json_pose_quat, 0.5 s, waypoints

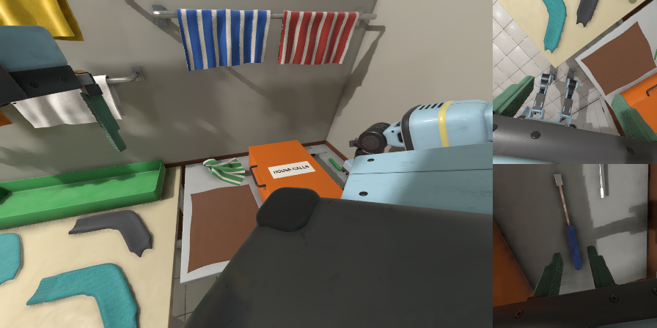R 91 -636 845, -8 -8 -99, -66 -74 11, 35. L 428 -61 1178, 0 0 -100, 0 -100 0, 110. Base. Head -54 40. Camera 171 -69 1299, 45 -62 -64, -81 -58 0
{"right": {"position": [0.091, -0.636, 0.845], "rotation": [0.050, 0.934, -0.354, -0.023], "gripper": 0.035}, "left": {"position": [0.428, -0.061, 1.178], "rotation": [0.000, 1.000, 0.001, 0.000], "gripper": 0.110}, "base": [0.000, 0.000, 0.000], "head": [-0.948, 0.701]}

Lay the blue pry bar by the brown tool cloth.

{"right": {"position": [0.090, -0.637, 0.808], "rotation": [0.045, 0.932, -0.359, -0.022], "gripper": 0.031}, "base": [-0.001, 0.000, 0.000], "head": [-0.945, 0.701]}
